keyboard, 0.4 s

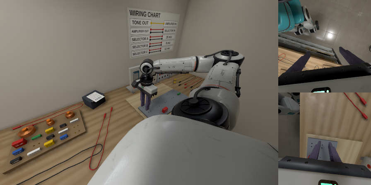R 37 409 435, -1 100 0, -60 -1 80, 34. L -324 215 -298, 0 100 0, -44 0 -90, 128. Base. Head -64 35. Camera 1358, 0 57 82, 100 0 0

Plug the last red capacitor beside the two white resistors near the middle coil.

R> d93 f2 w13
